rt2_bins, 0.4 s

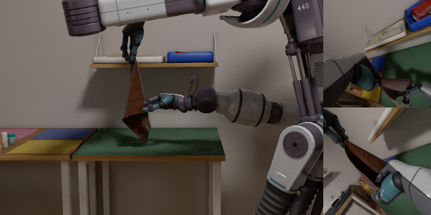R 560 128 934, 33 91 -25, 94 -34 0, 21, tips 21 37 153, 30 78 154, 6 79 154. L 635 123 1138, 4 13 -99, -96 27 0, 0, tips 20 -49 154, 30 -62 155, 6 -59 154. Base. Camera -784 1398 1202, 69 -71 -14, -72 -70 -1

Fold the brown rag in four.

0 128 128 128 128 128 128 232 128 130 128 128 124 128 128 124 128 128 128 128 128 128 128 255 128 128 128 128 128 128 128 128 128 128 128 128
